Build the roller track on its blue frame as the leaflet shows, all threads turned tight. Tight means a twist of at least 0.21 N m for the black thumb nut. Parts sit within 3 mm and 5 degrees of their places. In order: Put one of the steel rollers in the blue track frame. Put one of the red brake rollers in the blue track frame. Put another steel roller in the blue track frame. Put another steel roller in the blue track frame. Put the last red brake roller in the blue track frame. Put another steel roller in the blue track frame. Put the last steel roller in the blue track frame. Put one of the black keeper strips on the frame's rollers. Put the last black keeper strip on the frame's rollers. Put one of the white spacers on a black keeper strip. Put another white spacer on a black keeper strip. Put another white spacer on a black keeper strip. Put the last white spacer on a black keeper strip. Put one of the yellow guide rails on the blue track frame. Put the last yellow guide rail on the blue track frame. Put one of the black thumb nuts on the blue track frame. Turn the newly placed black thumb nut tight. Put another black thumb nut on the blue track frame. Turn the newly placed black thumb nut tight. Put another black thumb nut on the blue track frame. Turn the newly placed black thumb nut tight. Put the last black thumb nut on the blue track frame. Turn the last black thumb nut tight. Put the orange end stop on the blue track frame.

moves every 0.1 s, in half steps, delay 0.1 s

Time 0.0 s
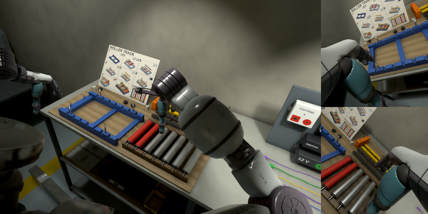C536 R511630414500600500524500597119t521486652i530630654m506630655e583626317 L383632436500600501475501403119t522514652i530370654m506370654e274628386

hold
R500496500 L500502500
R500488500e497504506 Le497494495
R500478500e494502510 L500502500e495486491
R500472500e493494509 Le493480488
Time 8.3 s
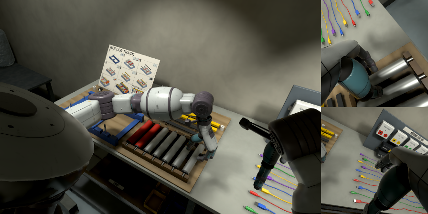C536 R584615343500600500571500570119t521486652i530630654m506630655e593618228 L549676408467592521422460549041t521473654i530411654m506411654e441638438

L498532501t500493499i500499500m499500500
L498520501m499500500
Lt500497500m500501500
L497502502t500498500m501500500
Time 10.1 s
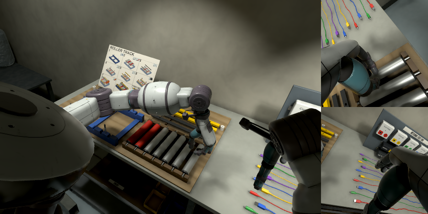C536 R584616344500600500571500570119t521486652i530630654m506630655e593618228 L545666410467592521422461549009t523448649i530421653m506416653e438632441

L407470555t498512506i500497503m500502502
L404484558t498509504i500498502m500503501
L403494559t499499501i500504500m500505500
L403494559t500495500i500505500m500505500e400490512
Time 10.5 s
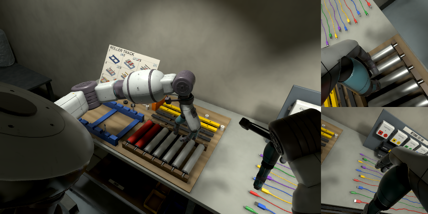C536 R584615344500600500571500570119t521486652i530630654m506630655e593618228 L527658420468592521422461549018t521457653i530419655m506419655e421629445

L402494558t500495500i500505500m500505500e398484508
L402492558t500495500i500505500m500505500
L402492558t500496500i500505500m500505500
L403492557t500497500i500505500m500505500
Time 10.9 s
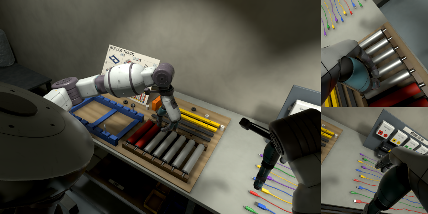C536 R584615344500600500571500570119t521486652i530630654m506630655e593618228 L508656432468592521422461549006t521452653i530425655m506425655e400627447

L404492558t500498500i500505500m500505500
L404492558i500506500m500505500
L403492559i500506500m500505500e405476484
L402492558t500496499i500503499m500501500
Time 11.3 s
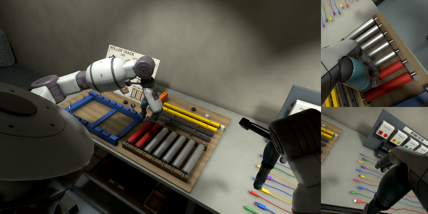C536 R584615344500600500571500570119t521486652i530630654m506630655e593618228 L488655444467592521422461549000t522449654i530431655m506431655e380625445

L402494558t501486495i500508496m500504498
L403492557i500508496
L404492558t501493497i500505498m500501499
L404492558t501499499i500503499m500499500
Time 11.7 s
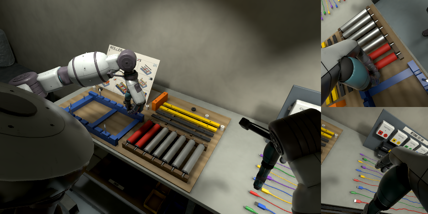C536 R584615344500600500571500570119t521486652i530630654m506630655e593618228 L468653456467592521422461549000t521446653i530433654m506435654e361620441

L402494558i500502500
L402492558t500499500
L403492559
L404492558
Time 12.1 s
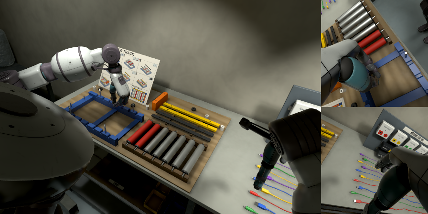C536 R584615344500600500571500570119t521486652i530630654m506630655e593618228 L448652468467592521422461549000t521448653i530433655m506434654e346616434

L404492558t501497499
L403492557
L402494558
L402492558
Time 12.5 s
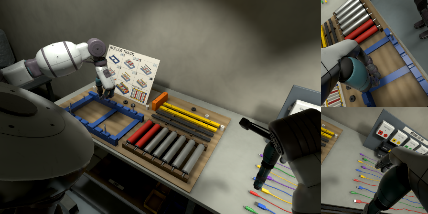C536 R584615344500600500571500570119t521486652i530630654m506630655e593618228 L428650480467592521422461549000t521448653i530433655m506434654e335611428

L404494558
L404498558
L410518555
L417542548
